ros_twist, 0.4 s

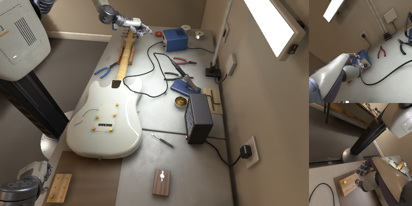R 404 -386 108, 0 1 -100, -81 58 1, 17, tips 14 31 124, 24 63 125, 6 63 125, -10 40 66, -21 39 59. L 429 465 138, 32 20 -93, -79 -48 -37, 0, tips 33 -78 94, 29 -110 121, 5 -40 64, -10 -37 59, -22 -37 54. Base. Camera 791 -405 716, -19 58 -79, 95 31 0

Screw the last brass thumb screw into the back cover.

right_twist: {linear: {x: 0.004, y: -0.034, z: -0.079}, angular: {x: 0.01, y: -0.01, z: 0.11}}
right_gripper: {position: 0.017}
right_thumb: {thumb_x: 0.000, thumb_y: 0.000, thumb_z: 0.000}
right_index: {index_x: 0.000, index_y: 0.000, index_z: 0.000}
right_middle: {middle_x: 0.000, middle_y: 0.000, middle_z: 0.000}
right_ring: {ring_x: 0.000, ring_y: 0.000, ring_z: 0.000}
right_little: {little_x: 0.000, little_y: 0.000, little_z: 0.000}
left_twist: {linear: {x: 0.000, y: 0.000, z: 0.000}, angular: {x: 0.00, y: 0.00, z: 0.00}}
left_gripper: {position: 0.000}
left_thumb: {thumb_x: 0.000, thumb_y: 0.000, thumb_z: 0.000}
left_index: {index_x: 0.000, index_y: 0.000, index_z: 0.000}
left_middle: {middle_x: 0.000, middle_y: 0.000, middle_z: 0.000}
left_ring: {ring_x: 0.000, ring_y: 0.000, ring_z: 0.000}
left_little: {little_x: 0.000, little_y: 0.000, little_z: 0.000}
cmd_vel: {linear: {x: 0.000, y: 0.000}, angular: {z: 0.000}}
